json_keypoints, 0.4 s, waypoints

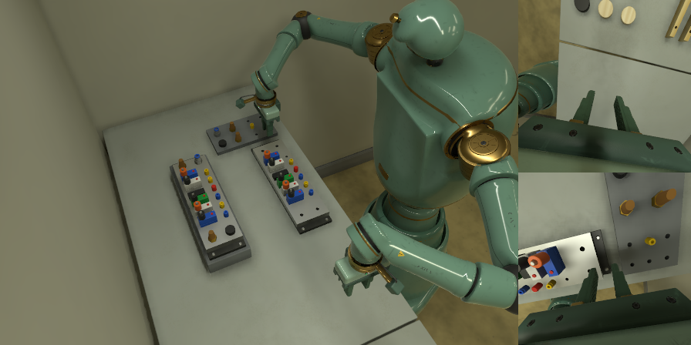R 435 -304 883, 0 1 -100, 11 -99 -1, 26. L 424 367 982, 0 0 -100, 99 11 0, 36. Camera 722 759 1920, -15 -64 -75, -96 28 -5
{"right": {"points": [435.4, -305.5, 1002.9, 432.8, -281.8, 883.1, 437.8, -327.1, 882.7]}, "left": {"points": [424.2, 366.8, 1102.5, 452.0, 370.1, 982.5, 396.6, 363.7, 982.4]}}

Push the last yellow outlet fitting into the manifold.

{"right": {"points": [464.6, -395.5, 992.7, 462.2, -372.7, 872.8, 467.2, -417.9, 872.7]}, "left": {"points": [424.4, 366.6, 1102.3, 452.2, 369.9, 982.4, 396.7, 363.6, 982.3]}}
